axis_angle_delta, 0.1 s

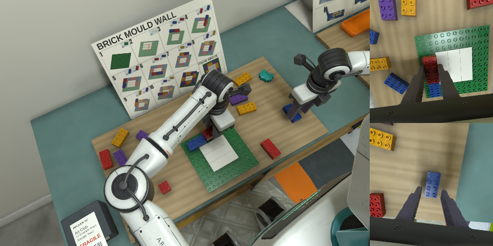R 345 -299 60, 0 0 -100, -16 -99 0, 46. L 453 -23 77, 0 0 -100, -100 9 0, 30. Base. Camera 206 196 834, 39 -19 -90, -56 -83 -6

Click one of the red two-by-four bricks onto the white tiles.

right position: 0.0 0.0 0.0
left position: 0.1 -0.3 -0.3; rotation: -0.85 -0.52 0.09 0.6; gripper: 0.1
base: 0.0 0.0 0.0
